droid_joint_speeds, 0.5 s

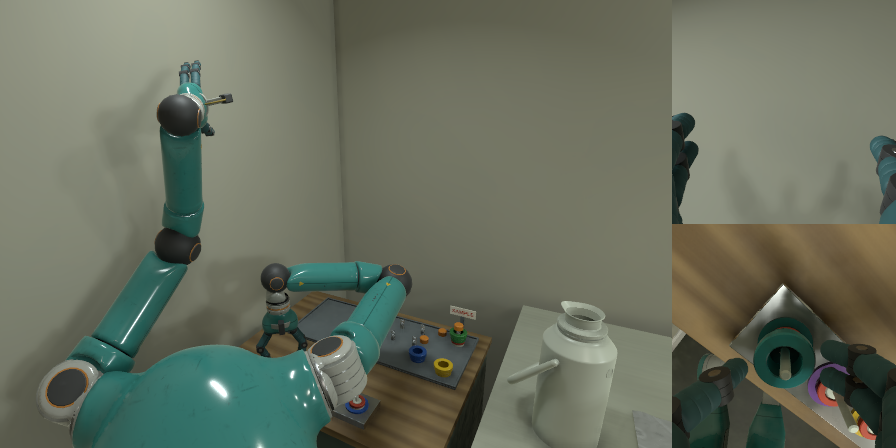R joints 117 66 -59 134 -76 97 -1, 373 -121 76, -1 0 -100, 12 -99 0, 54, tips 0 -36 145, 12 35 146, -12 35 146. L joints 163 5 1 74 156 109 -162, 462 9 731, 100 2 8, 8 -12 -99, 126, tips 0 75 145, 12 -74 147, -12 -74 147. Torso joints 250. Base. Camera -547 -184 756, 94 -9 -33, -11 -99 -5

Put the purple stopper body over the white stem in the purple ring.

[-0.12, 0.36, 0.14, -0.35, 0.02, 0.12, -0.69, 0.54, 0.000, 0.002, 0.000, 0.000, -0.002, 0.000, 0.000, -0.002, 0.000, 0.00, 0.00, 0.00, 0.00, 0.00, 0.00, 0.00, 0.00, 0.000, 0.000, 0.000, 0.000, 0.000, 0.000, 0.000, 0.000, 0.000, 0.000, 0.000, 0.000, 0.000]
